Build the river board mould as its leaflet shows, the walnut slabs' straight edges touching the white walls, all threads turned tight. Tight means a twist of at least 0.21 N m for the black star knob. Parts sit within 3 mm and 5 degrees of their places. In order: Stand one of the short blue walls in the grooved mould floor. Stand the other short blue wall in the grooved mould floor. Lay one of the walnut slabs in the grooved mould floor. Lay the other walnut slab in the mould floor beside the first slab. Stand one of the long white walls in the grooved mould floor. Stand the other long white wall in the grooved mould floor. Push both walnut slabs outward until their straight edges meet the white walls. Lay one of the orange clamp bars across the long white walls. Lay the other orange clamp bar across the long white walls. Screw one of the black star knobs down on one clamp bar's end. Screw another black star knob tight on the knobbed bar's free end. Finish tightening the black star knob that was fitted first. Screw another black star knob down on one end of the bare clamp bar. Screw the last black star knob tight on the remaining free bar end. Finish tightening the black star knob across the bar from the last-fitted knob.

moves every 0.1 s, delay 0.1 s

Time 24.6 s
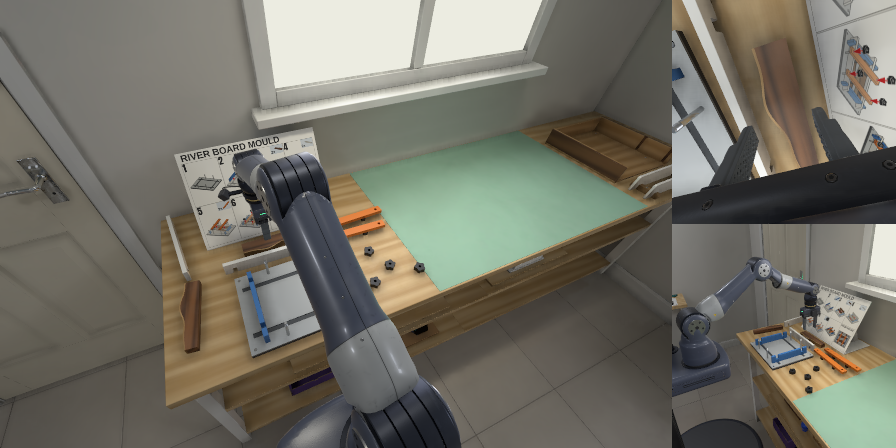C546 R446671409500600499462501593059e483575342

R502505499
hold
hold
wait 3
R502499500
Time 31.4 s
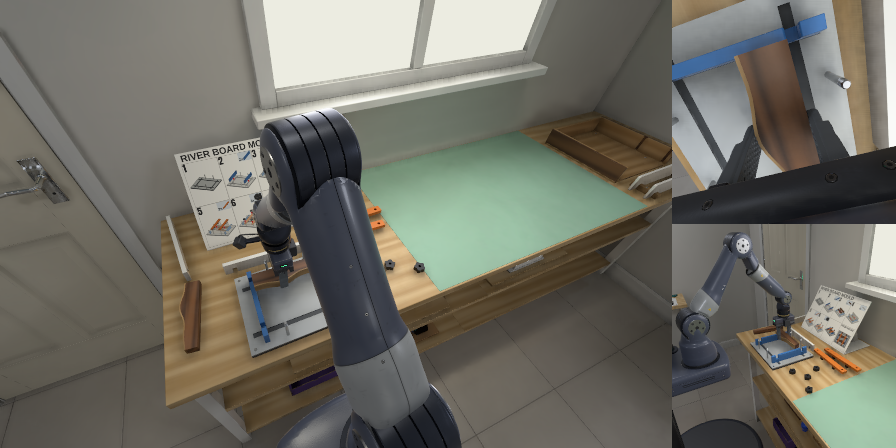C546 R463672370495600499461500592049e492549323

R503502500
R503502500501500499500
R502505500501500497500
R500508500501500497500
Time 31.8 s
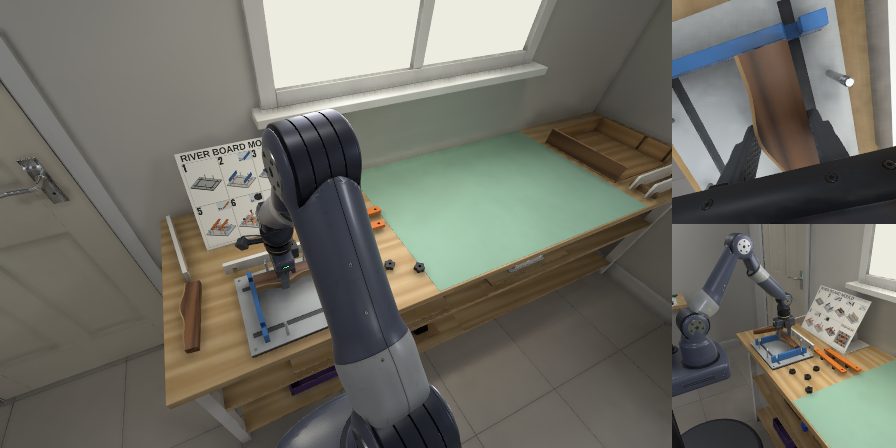C546 R464674370496600499461499592049e491550324

R500512500501500497500
R500515499501500498500
R500515499501500499500
R500512499
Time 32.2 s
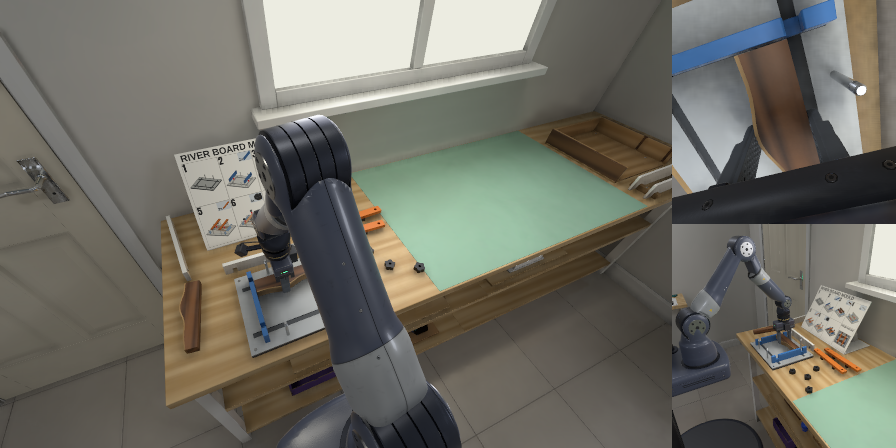C546 R464681370500600500461500592049e488553327

R501506499
hold
hold
R501502500500500500510
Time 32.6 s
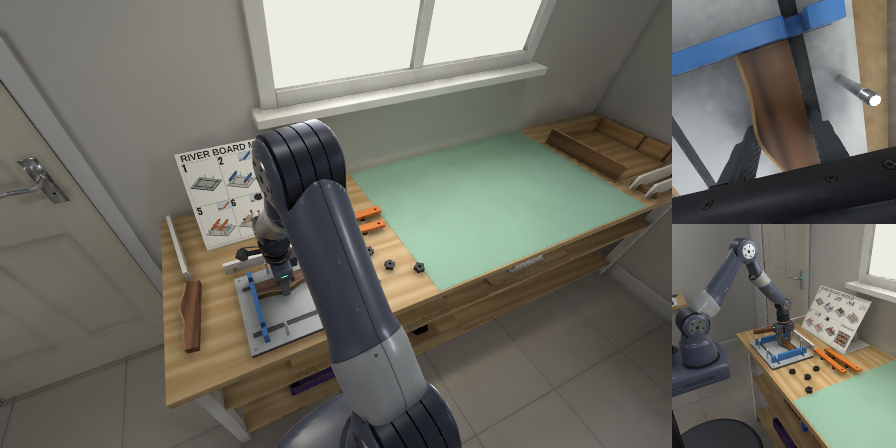C546 R464682370500600501461500592049e488554328

R501502500500500500509
hold
hold
R501493499
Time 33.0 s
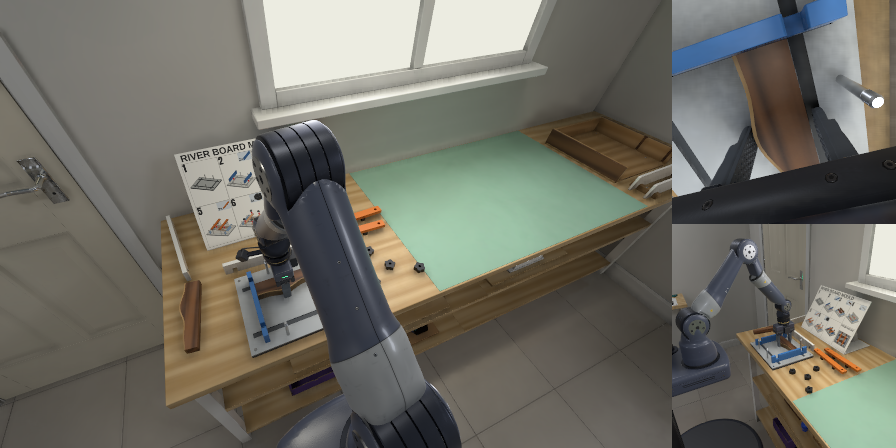C546 R464682370501600500461500592058e488555328

R500483499
R493473497500495500505
R481467494500487500500
R469470491500478500500
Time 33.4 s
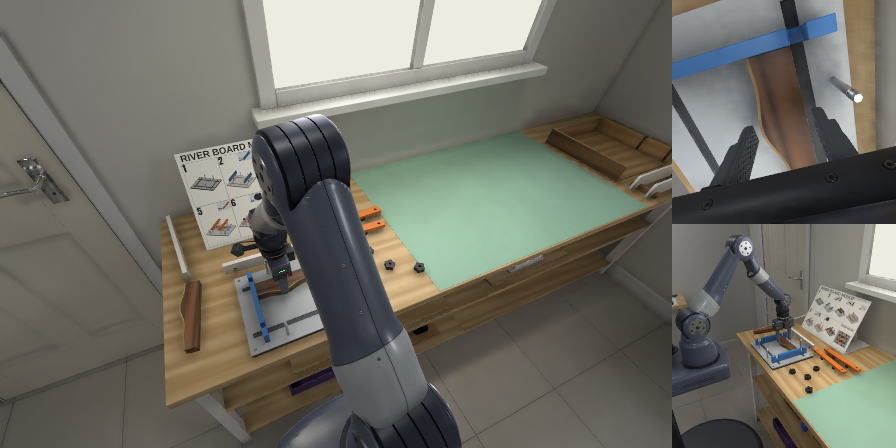C546 R460672369500600501453500588063e489549322

R459480489500471500500
R453490488500467500500
R451496487499466500500
R451498486499466500500
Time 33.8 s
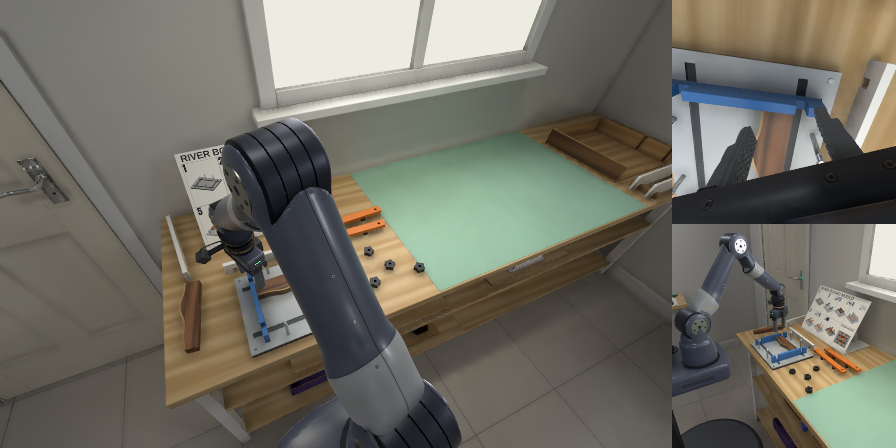C546 R440667364501600501418500558063e481550318

R450499486500466501500
R452500487500467501500
R451502487500466501500
R452506487500467500500
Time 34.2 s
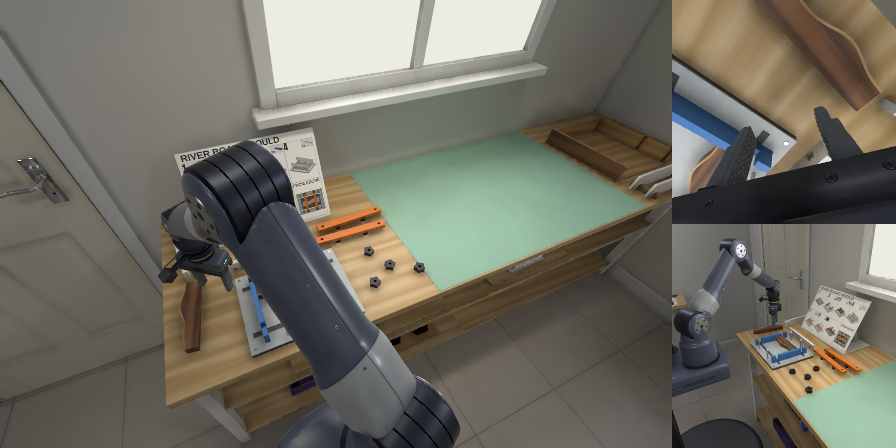C546 R416667358500600501400500503063e470557315

R454512488500468500500
R465518491500475501500
R481521494500486501500
R493517497500495501500
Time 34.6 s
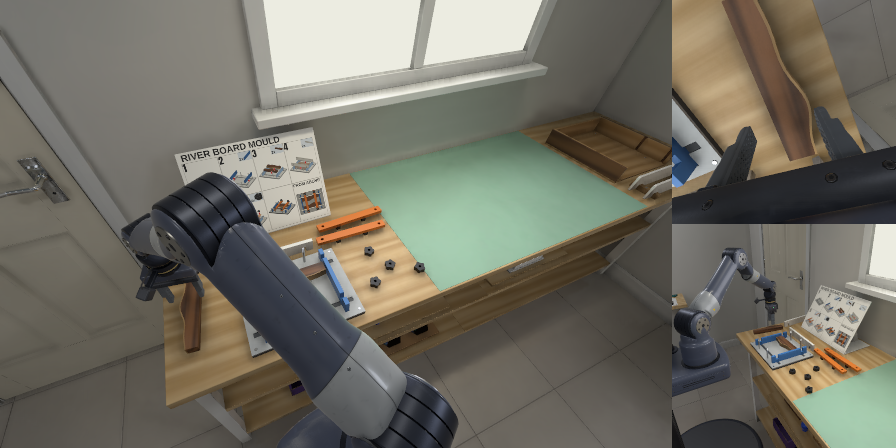C546 R403676355501600501404501473063e460567315

R499507499500499501500
hold
hold
hold
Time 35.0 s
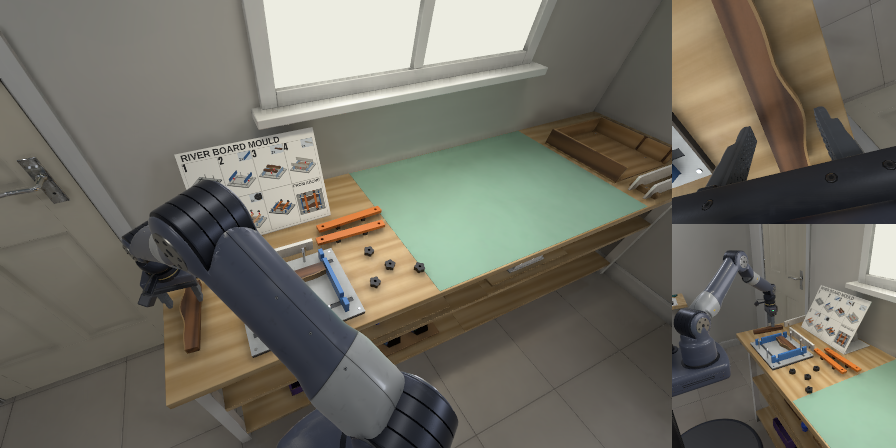C546 R403677355500600500404500473063e459568315

R502508501
R502517501
R502519500
R501515500
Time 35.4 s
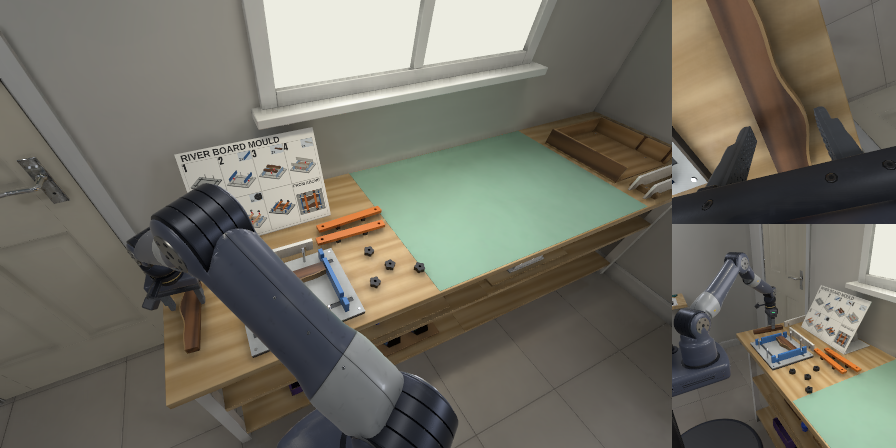C546 R403682355500600500404500473063e457571317

R501509500
hold
hold
R501498499500500500460
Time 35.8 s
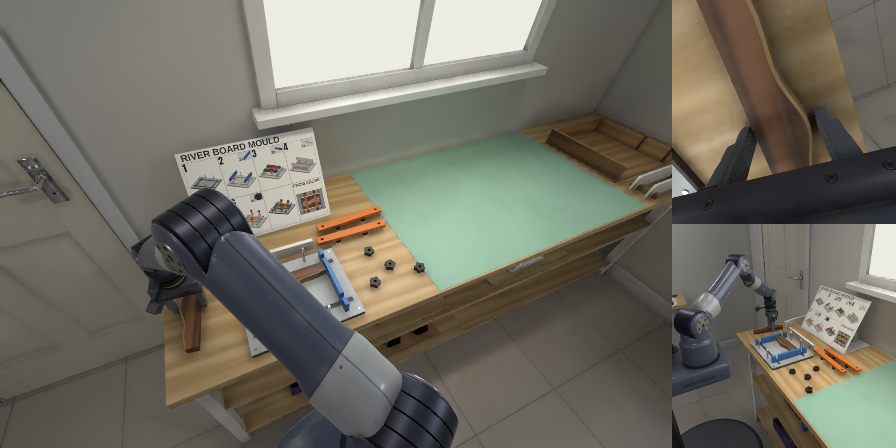C546 R403685355500600500404500473063e456573317

R501498499500500500460
R501499500500500500460
R501499500500500500460
R501499500500500500490
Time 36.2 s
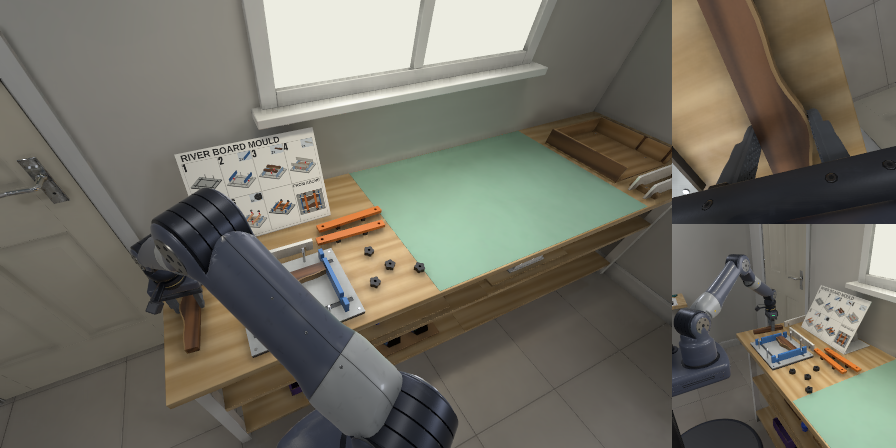C546 R403685355500600500404500473049e456573317

R501499499500500500490
R501499499500500500490
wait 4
R502488500
R504475500500502500500
R516465501500508500500
R530464501500515500500
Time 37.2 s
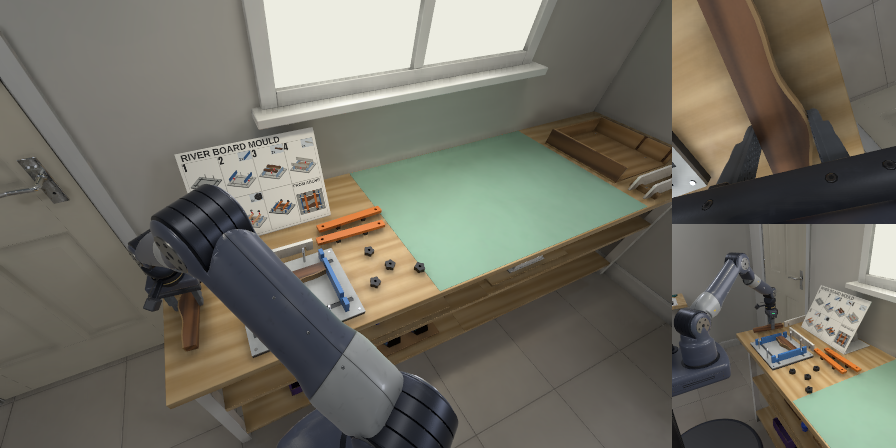C546 R404678355500600501403500475049e460566315

R543473501500521500500
R551484501499526500500
R553493501499527500500
R555497502500528500500
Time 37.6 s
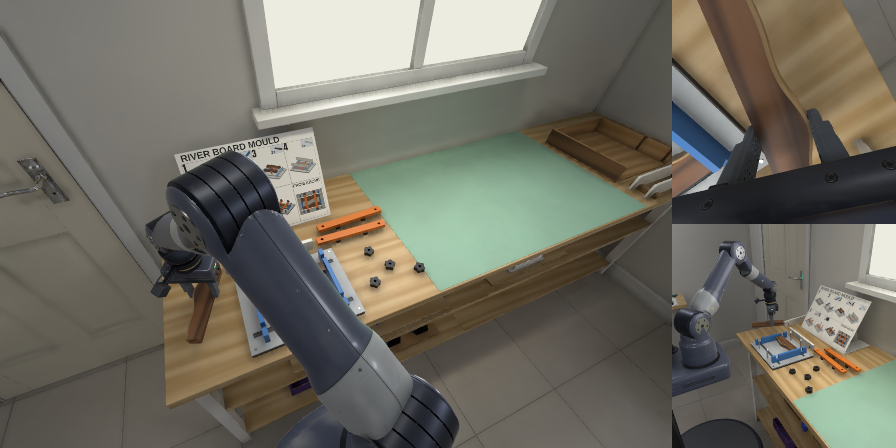C546 R423669355500600500400500509049e473553314

R554499502500527499500
R555499501500528499500
R555499501500528499500
R554499502500527500500
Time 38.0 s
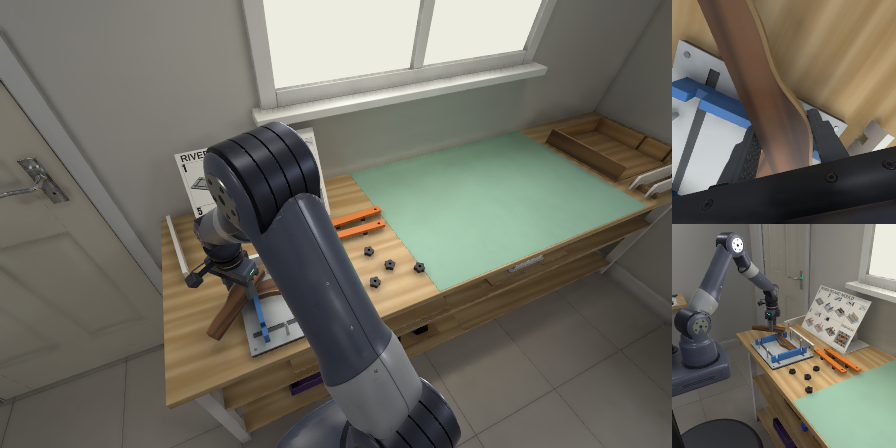C546 R449669356500600500415500553049e485546314

R554499502500527500500
R553499501500527499500
R551500501500526499500
R546502501500524500500
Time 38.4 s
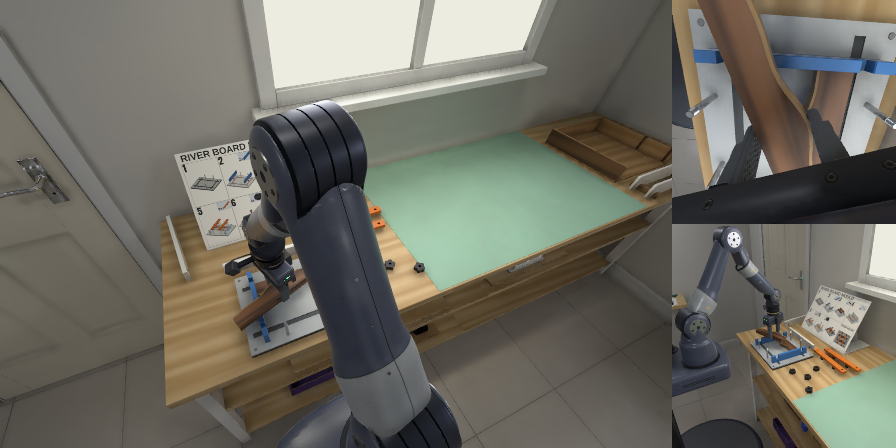C546 R469669357500600500439500579049e496541314

R536504501500518500500
R526506501500513499500
R514504500501507499500
hold
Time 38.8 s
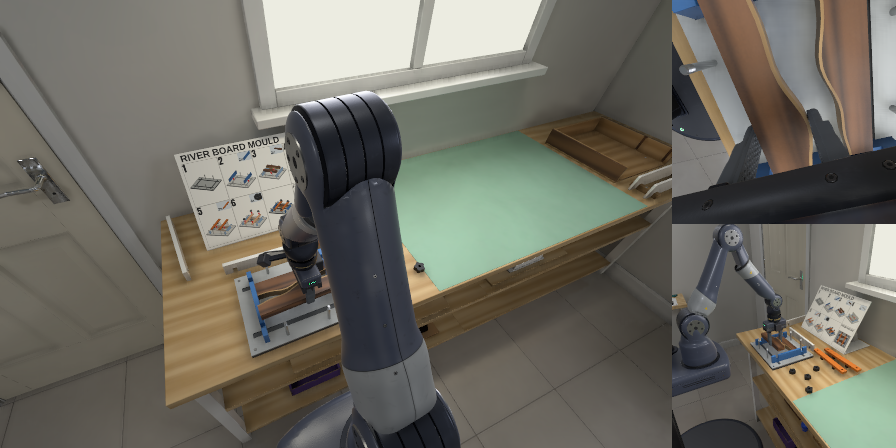C546 R483671357500600500461500592049e501541316

hold
hold
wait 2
R500500500
hold
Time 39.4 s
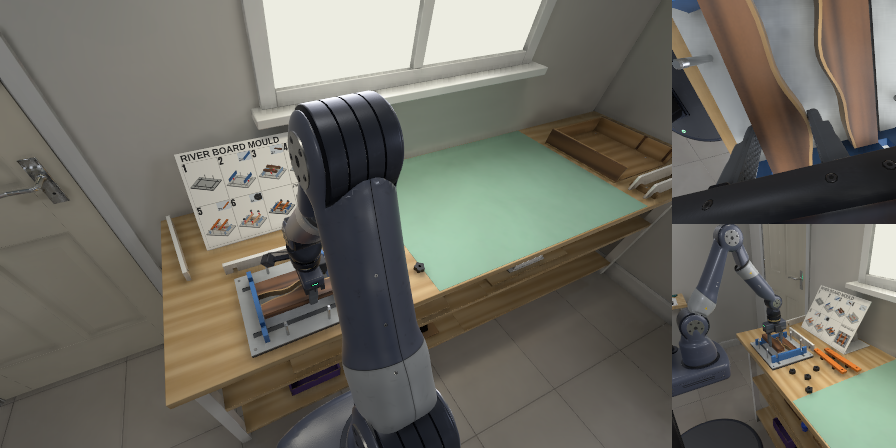C546 R483671357501600501462499592049e501541316

hold
hold
R501498500500500498500
R502498500501500497500
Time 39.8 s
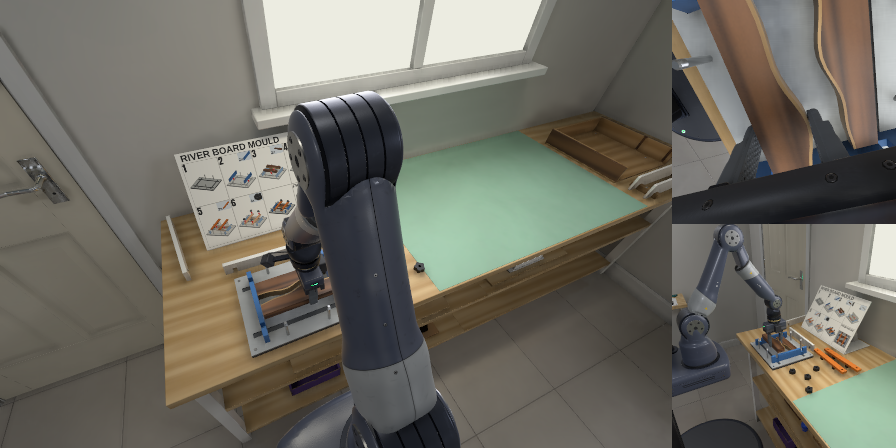C546 R483671357502600501461500592049e501541316

R501501500501500497500
R501504499501500498500
R500504499
R499503498
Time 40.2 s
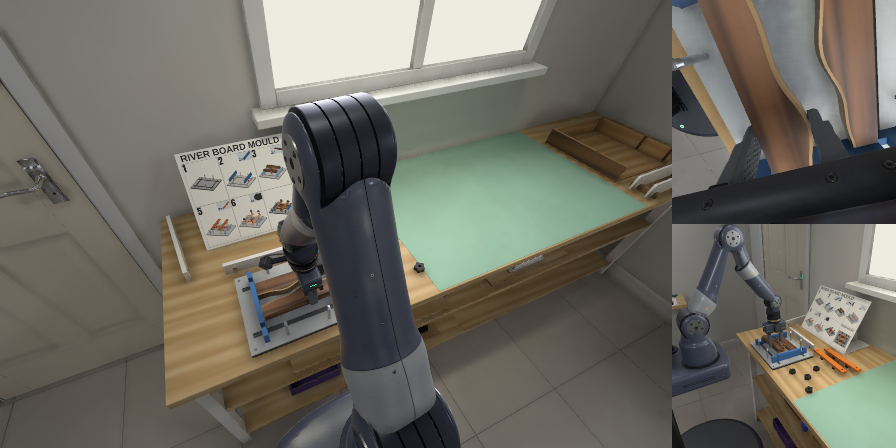C546 R483672357505600502462500592049e499541316

R498503498
R499503499
R500505500499500502500
R501508500498500503500
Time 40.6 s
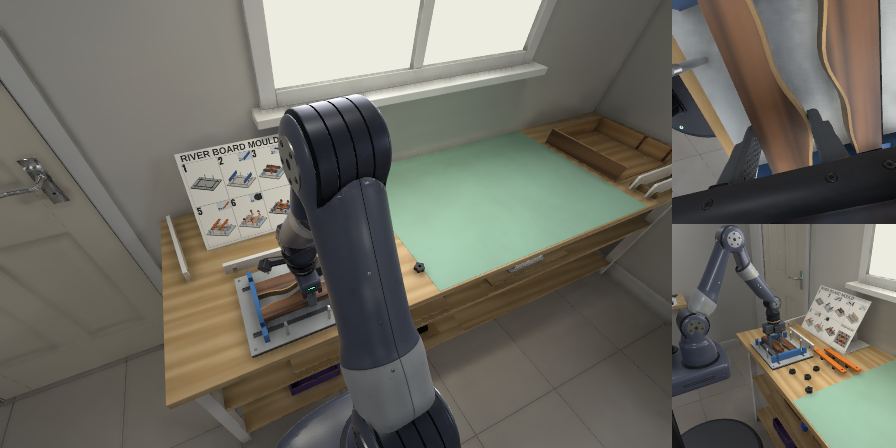C546 R482675357503600501461500592049e499543318

R501512500499500503500
R501515500499500503500
R502515500
R502512500
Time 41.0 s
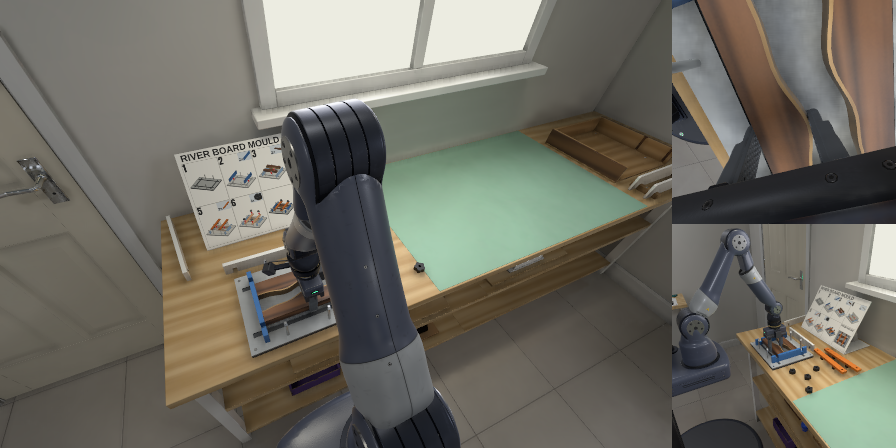C546 R483680357500600500461500592049e498546323

R501506499
R500502499
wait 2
R500502499500500500510
R500502499500500500509
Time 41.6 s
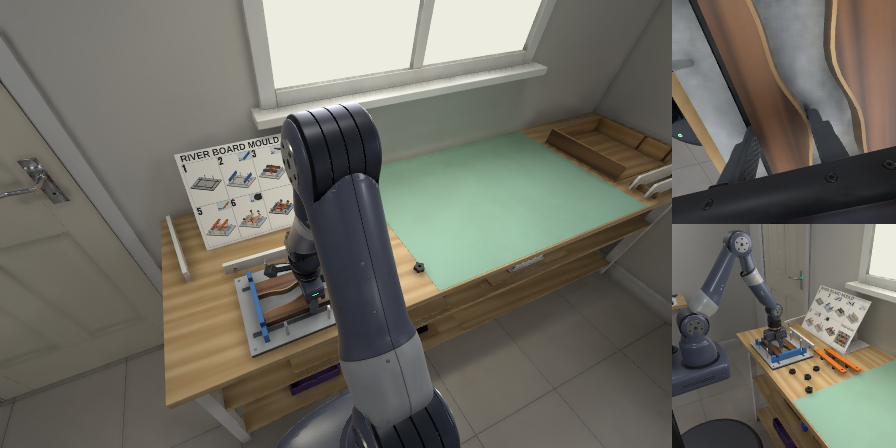C546 R483681357500600500461500592049e497547324

hold
hold
R501494500
R501484500
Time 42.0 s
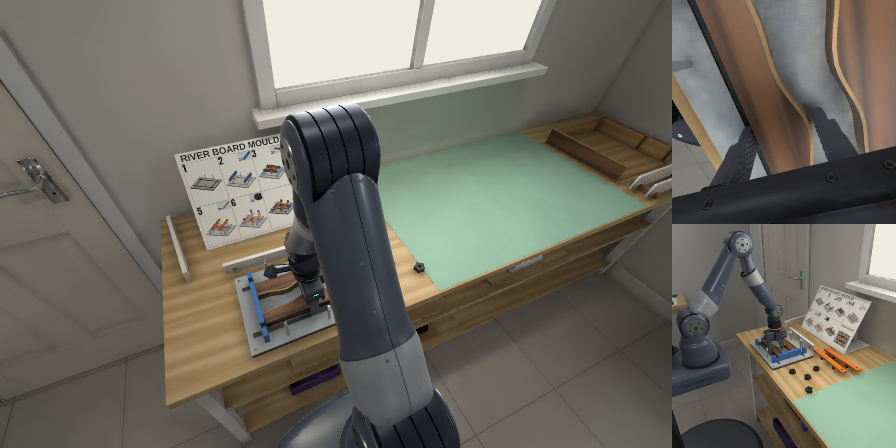C546 R483681357500600500461500592058e498547323

R497472502
R490462505
R479462512500500500468
R469474519
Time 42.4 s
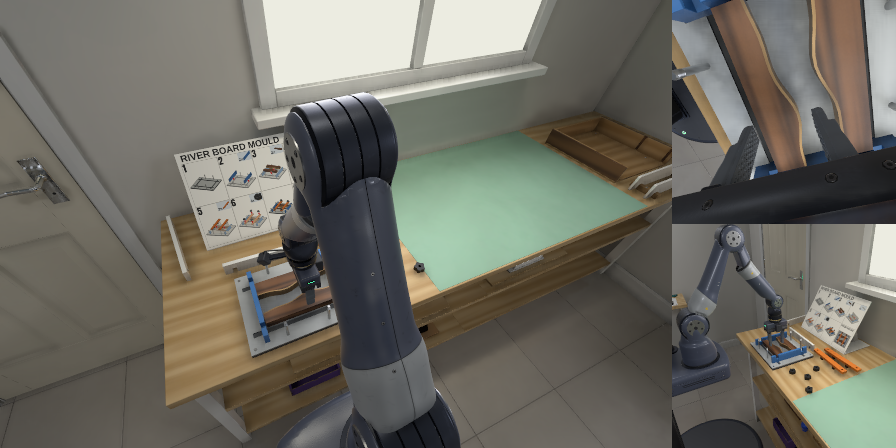C546 R476666361500600500461500592051e500541315

R460485525
R457494527500501500500
R456498527
R457499526500501501500
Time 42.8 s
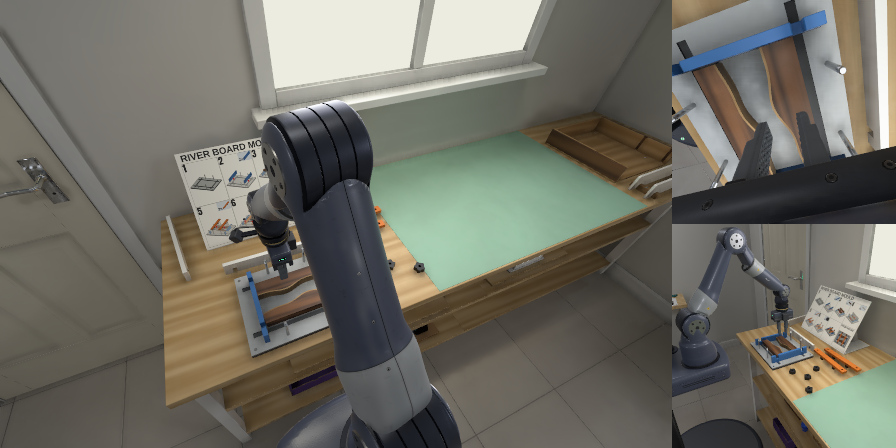C546 R460663371501600500462500593026e492546319

R457500526
R457501526
R458505525500501501500
R459510525
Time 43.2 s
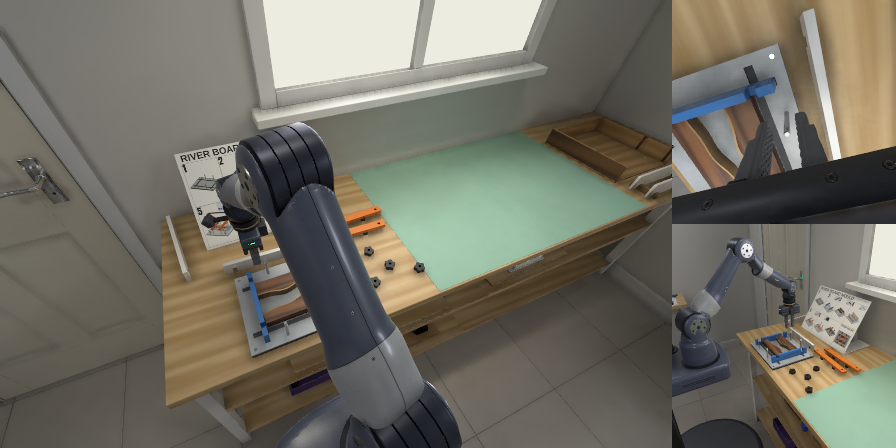C546 R441664383500600500463501593026e482557327

R468516520
R481520512
R493516504
R499507501
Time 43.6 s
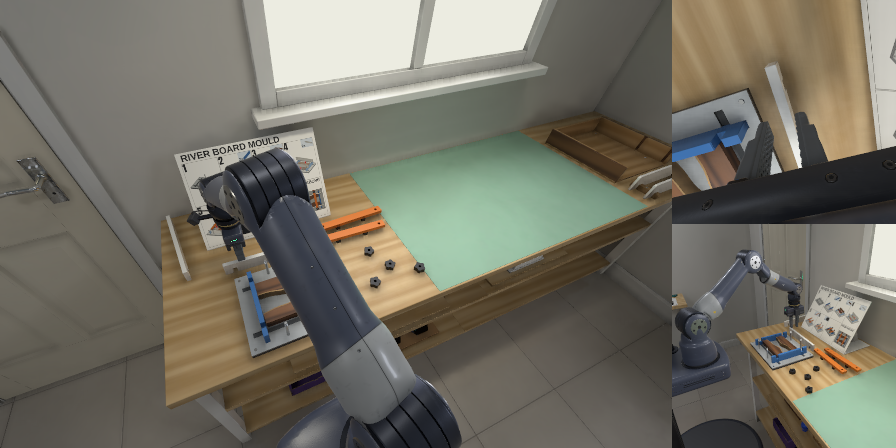C546 R431672389500600500464500593026e475568332

hold
hold
hold
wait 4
R501505499
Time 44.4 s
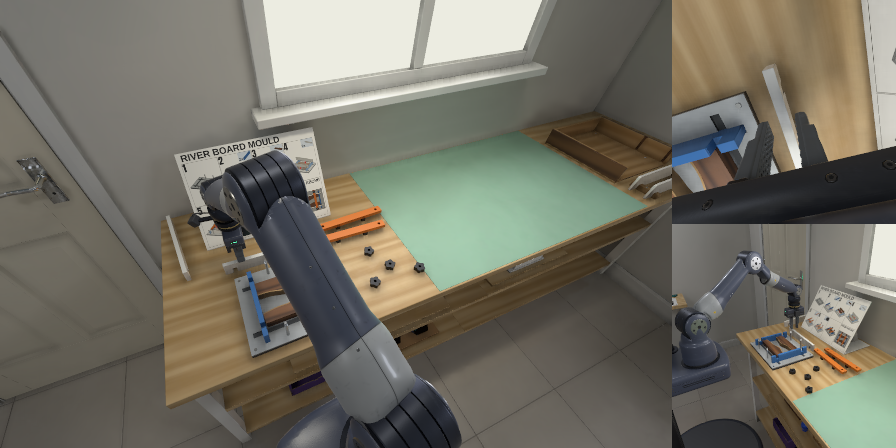C546 R432672389500600500464500593026e475568332

R501512499
R501515499
R501512500
R501506500
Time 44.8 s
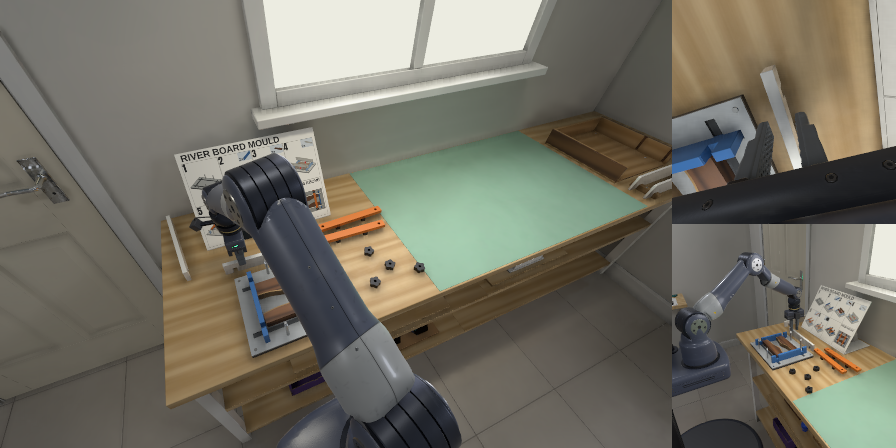C546 R432677388500600500464500593026e474571334

hold
hold
R501499499500501500474
hold
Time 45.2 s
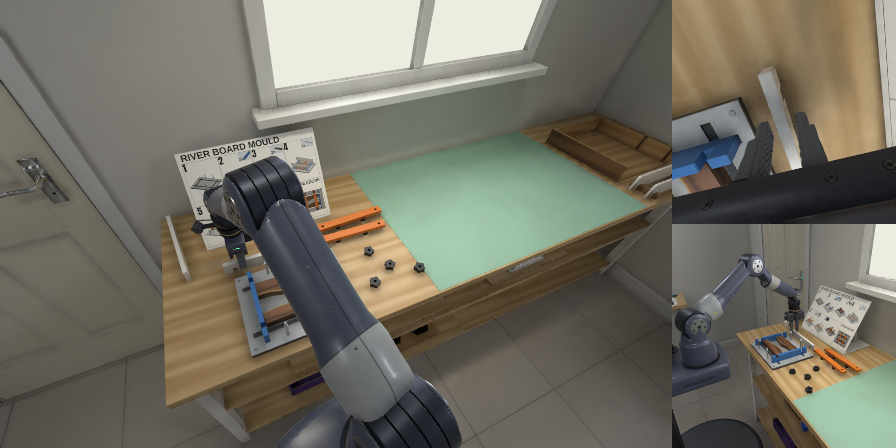C546 R432678389500600500464500593025e474571334

hold
hold
hold
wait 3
R501488500
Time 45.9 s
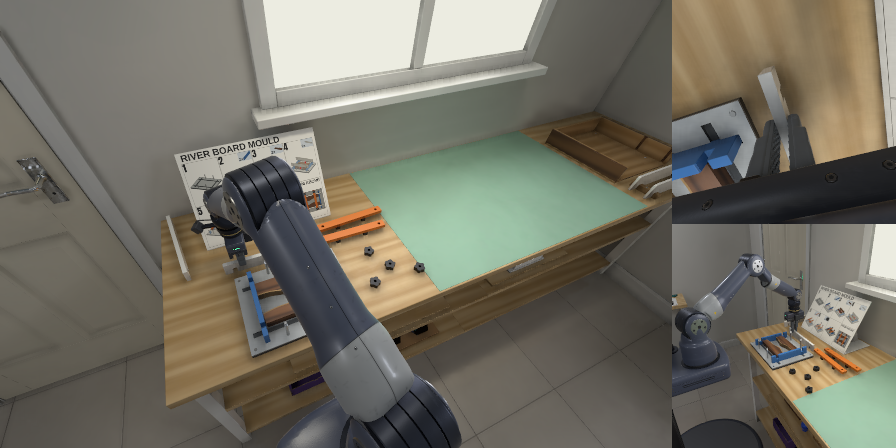C546 R432678389500600500464500593012e474571334

R501475500
R501460499
R503452497
R510452490500499499500
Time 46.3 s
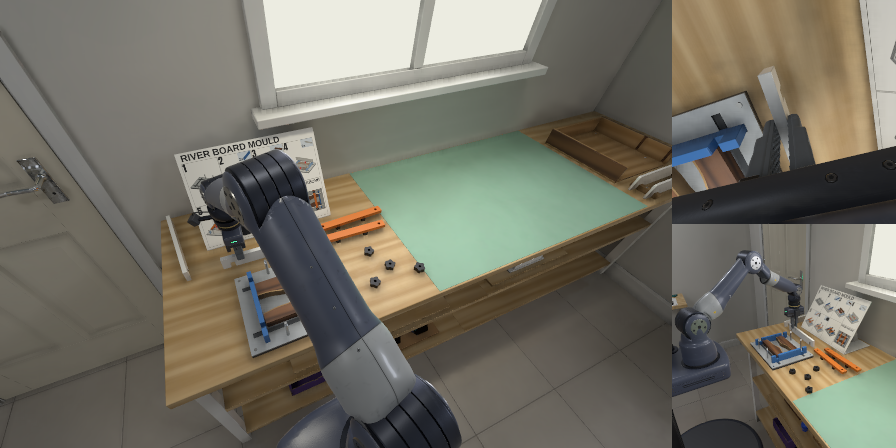C546 R432666388499600500465500594012e477563329

R520461481
R529477471500498500500
R533495467
R528512472500499500500
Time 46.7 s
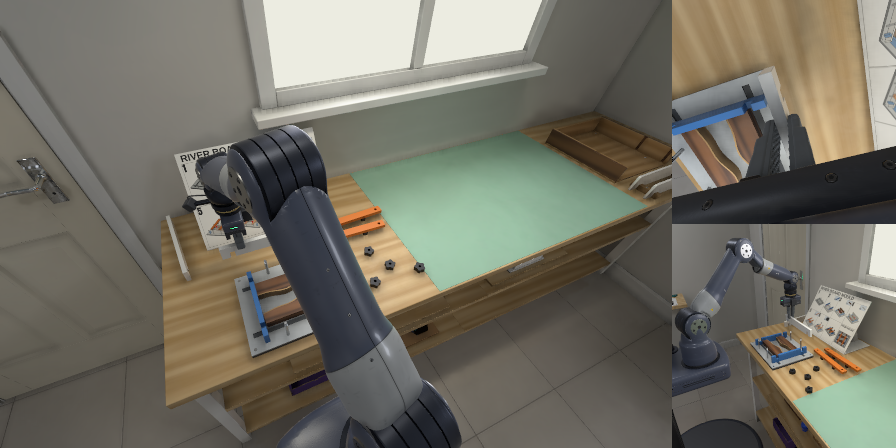C546 R442653377499600500462500593012e485549320

R521522480500499499500
R512525489
R505521495
R501512499
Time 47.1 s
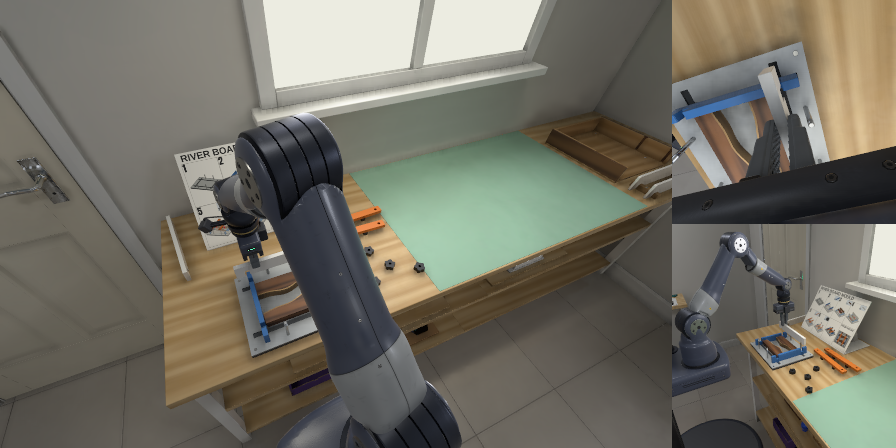C546 R448663372500600500461500592012e486549320

hold
hold
hold
R502500499
R502503500
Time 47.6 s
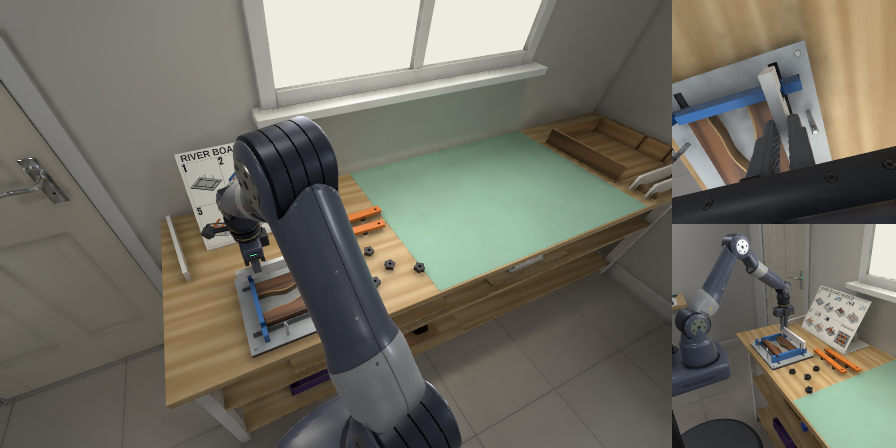C546 R448665372500600500461500592012e485550320

R502505500
R501507500
R501509500
R501511500
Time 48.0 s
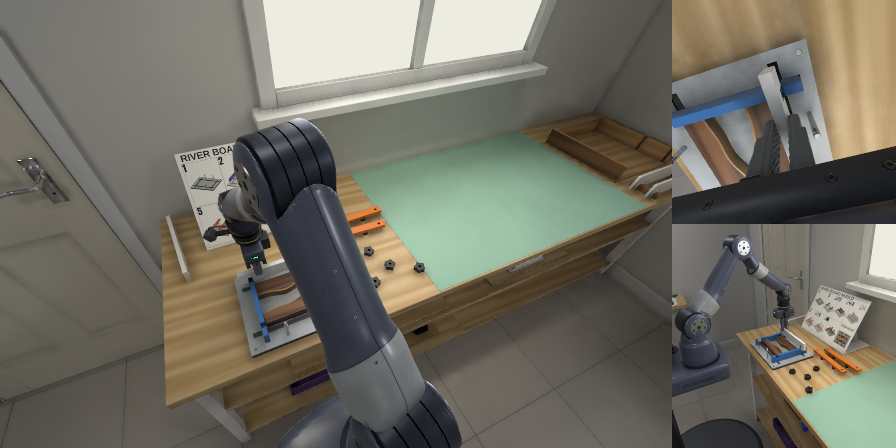C546 R448668372500600500461500592012e484551322

R501510499
R501509499
R501509500
R501511500
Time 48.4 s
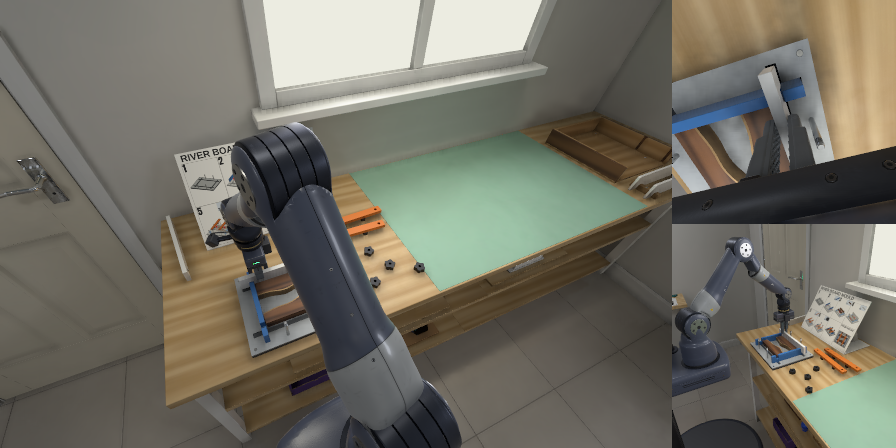C546 R448673372500600500461500592012e483554324

R501510500
R501507500
R501504499501500500500
R501501499
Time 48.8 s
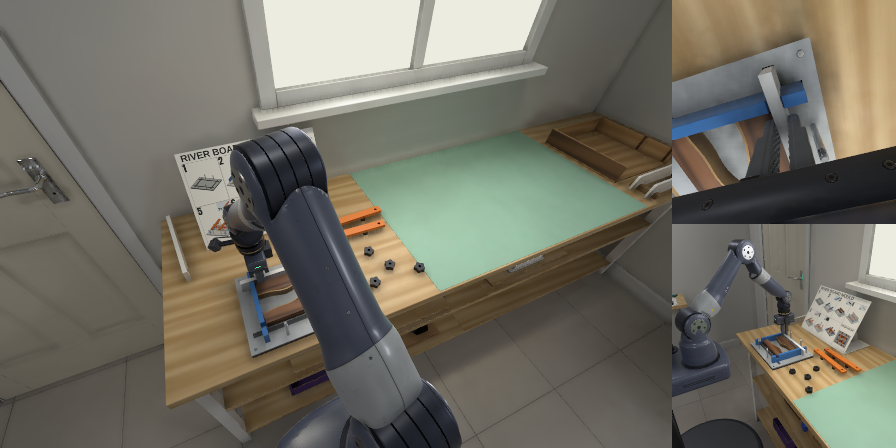C546 R448676372500600501462499592012e482555325

hold
hold
R501501499500500500510
R501501499500500500509
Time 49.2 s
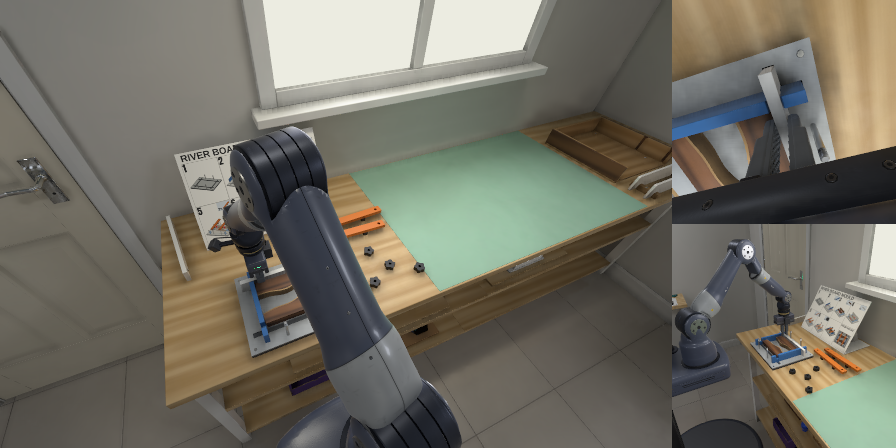C546 R448676372500600500462499592017e482555325

hold
hold
R501493500
R500482500500499500500
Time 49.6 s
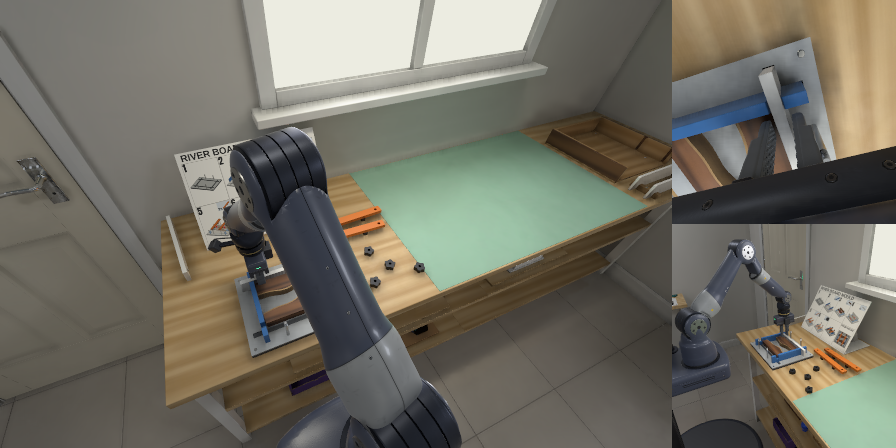C546 R448674372500600500461500592021e482555325

R489476503501490500506
R469477508502475501500
R454485512503464501500
R449493514504459501500
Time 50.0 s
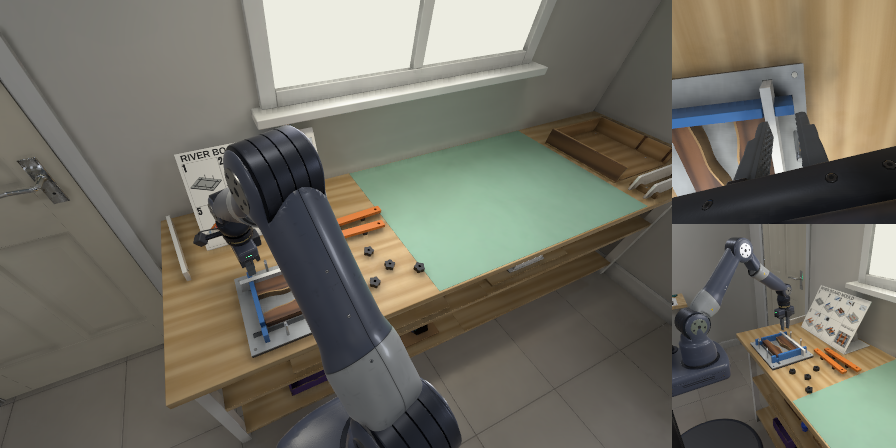C546 R436667375499600503434497575027e479555323

R448498515505457501500
R446499515506456500500
R447499514506458500500
R447499515506457499500
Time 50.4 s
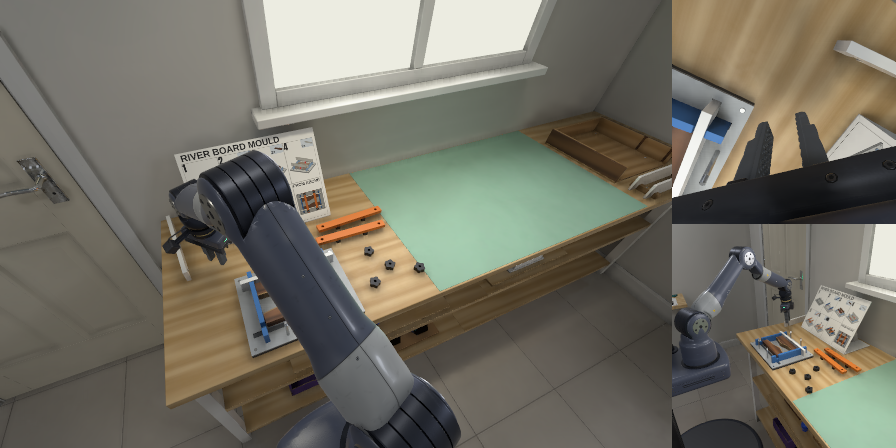C546 R410666383495599509401494512027e468567325

R449500515507458499500
R447501515507457498500
R456504512506464498500
R471511508504476499500
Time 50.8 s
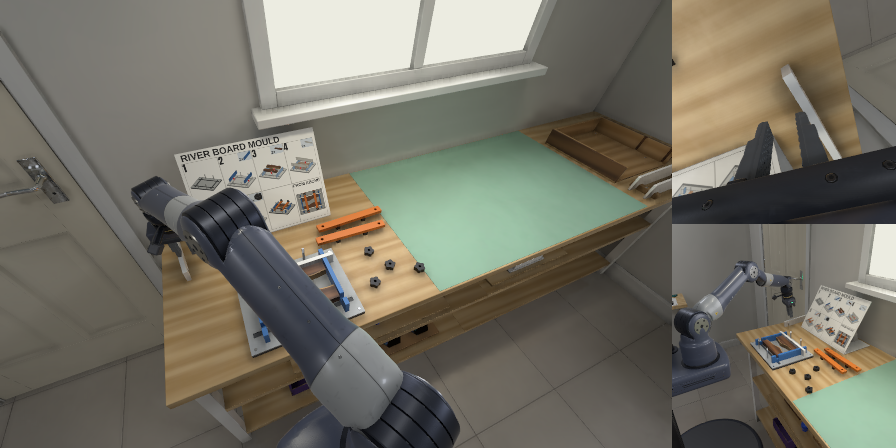C546 R390668389492599514410499456027e457585327

R485511505503487500500
R494505502502495500500
R499500500
hold
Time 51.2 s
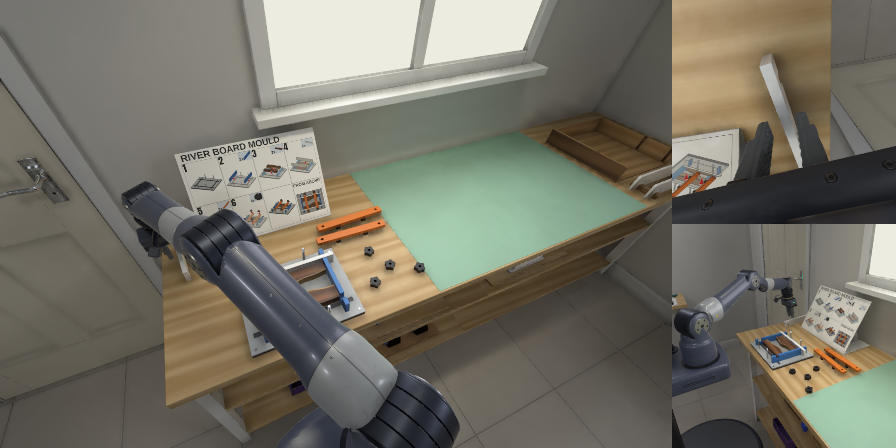C546 R387671390492598515414501449027e454592328

hold
R502507499500500501500
R503515498
R502517499
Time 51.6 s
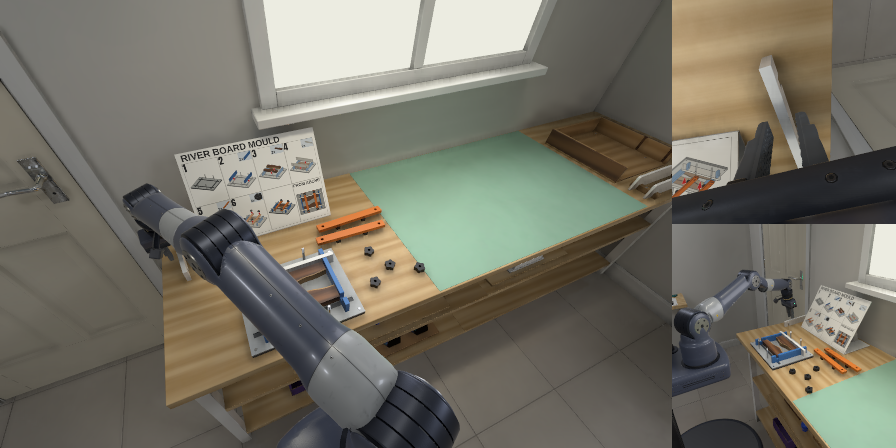C546 R387675389491598515414500449027e454592328

R501513500
R501508499
hold
hold
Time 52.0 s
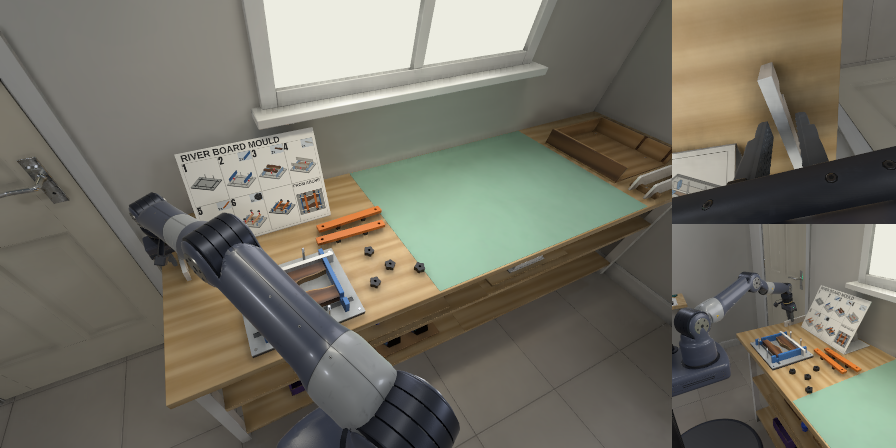C546 R387678389491598515414500449027e454594328

R501498500500500500474
hold
hold
hold
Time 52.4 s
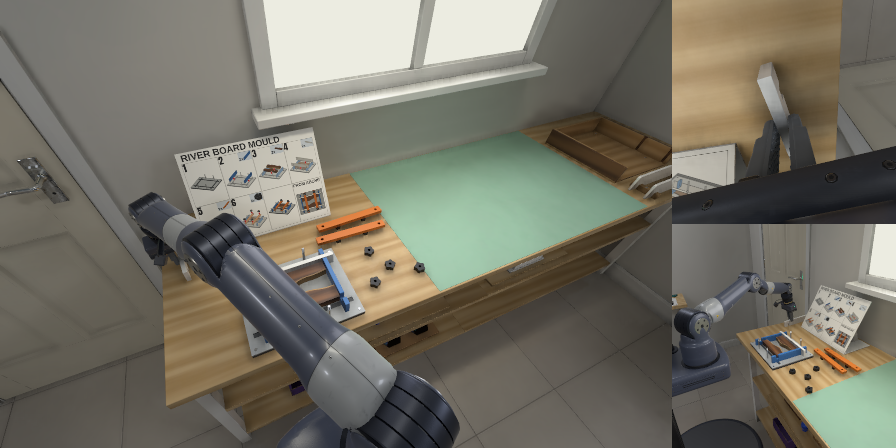C546 R387678389491598515414500449012e454594328

hold
hold
R502487499
R503474495500502500500
R505467479500508501500
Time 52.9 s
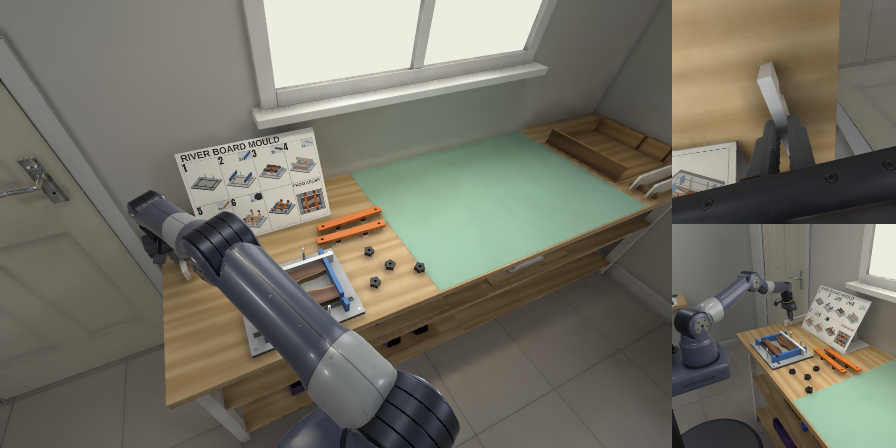C546 R388671387492599515412500452012e455591327

R509470461500514501500
R511475451500518500500
R513482448500519500500
R515486447500520500500
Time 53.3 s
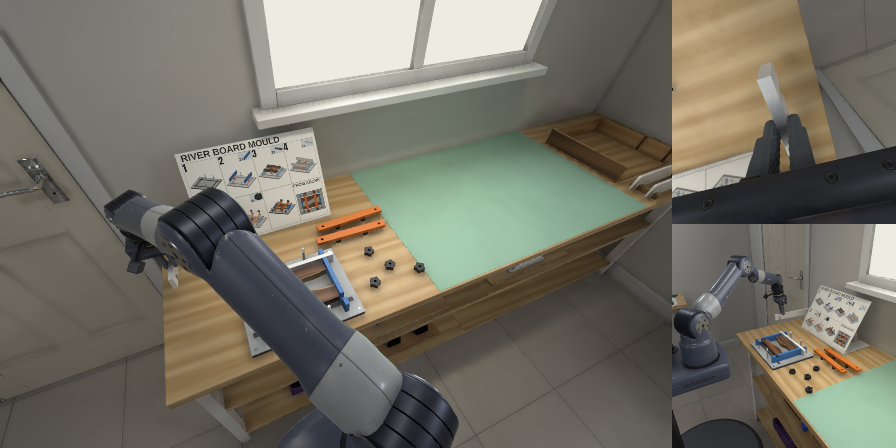C546 R392662367495598517403499477012e458570316

R519487450500522500500
R530487459499525500500
R541489471499526500500
R549490482499527500500
